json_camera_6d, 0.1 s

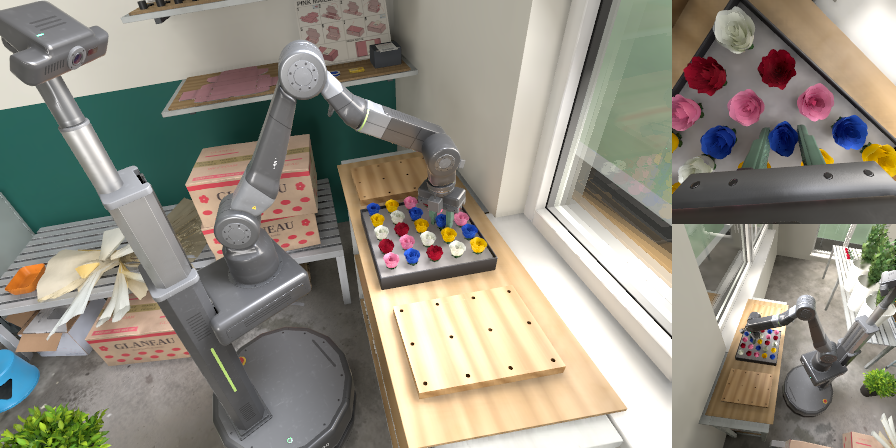R 291 -5 1046, 20 70 68, 78 30 -54, 34. Base. Camera 751, -12 -78 -62
{"arm": {"position": [0.291, -0.005, 1.046], "rotation": [0.588, -0.641, 0.493, 0.785, 0.304, -0.540], "gripper": 0.034}, "base": [0.000, 0.000, 0.000]}

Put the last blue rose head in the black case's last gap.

{"arm": {"position": [0.292, -0.001, 1.049], "rotation": [0.588, -0.641, 0.494, 0.785, 0.305, -0.539], "gripper": 0.052}, "base": [0.000, 0.000, 0.000]}
